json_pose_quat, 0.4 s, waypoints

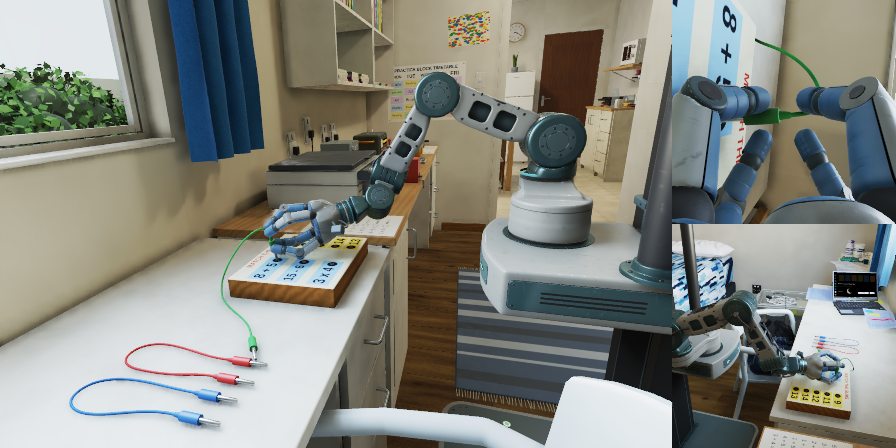R 627 55 853, 82 53 -21, 51 -52 69, 37, tips 0 -29 158, 28 0 158, 0 27 157, -29 0 158. Base. Camera 198 800 1140, 33 -90 -30, -94 -33 -5
{"arm": {"position": [0.627, 0.055, 0.853], "rotation": [0.066, 0.609, 0.485, 0.624], "gripper": 0.037, "thumb": [0.000, -0.029, 0.158], "index": [0.028, 0.000, 0.158], "middle": [0.000, 0.027, 0.157], "ring": [-0.029, 0.000, 0.158]}, "base": [0.000, 0.000, 0.000]}

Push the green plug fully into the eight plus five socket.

{"arm": {"position": [0.630, 0.059, 0.849], "rotation": [0.038, 0.703, 0.557, 0.441], "gripper": 0.038, "middle": [0.000, 0.028, 0.157]}}
